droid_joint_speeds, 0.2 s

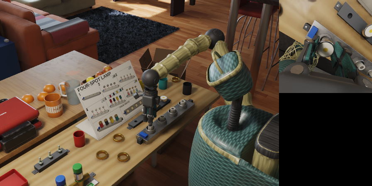R joints 125 38 76 128 -64 -80 67, 504 -39 122, 1 0 -100, 31 -95 0, 44. Torso joints 491. Base. Camera -328 1010 1120, 55 -64 -54, -76 -65 -1

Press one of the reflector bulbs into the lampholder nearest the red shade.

[-0.08, 0.03, -0.01, 0.09, -0.10, 0.04, 0.07, 0.70, 0.006, 0.000, 0.000, 0.00]
